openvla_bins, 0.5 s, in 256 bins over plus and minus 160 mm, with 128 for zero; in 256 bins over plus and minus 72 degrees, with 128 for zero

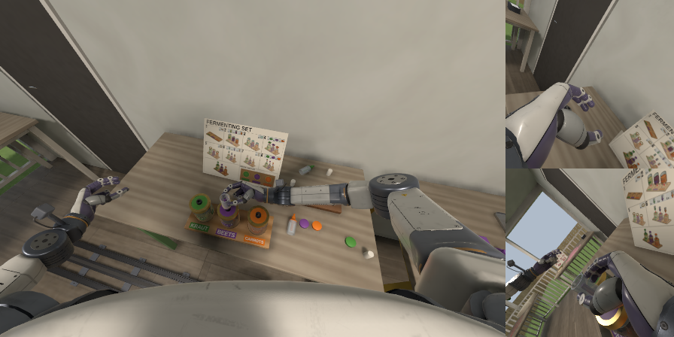R -92 117 634, -85 45 -29, -53 -67 53, 28, tips 19 26 124, 23 70 125, 6 69 125, -10 43 56, -22 41 51. L -461 59 581, 56 -38 73, 80 48 -37, 45, tips 15 -17 125, 23 -77 125, 6 -76 125, -10 -40 66, -22 -39 60. Base. Head 0 52. Camera 769, 0 -62 -79

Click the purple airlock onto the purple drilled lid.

128 122 120 128 128 128 35 128 128 128 128 128 128 128 128 128 128 128 128 128 128 128 128 128 128 128 128 128 118 128 128 128 128 128 128 128 128 128 128 128 128 128 128 128 128 128 128 128 128
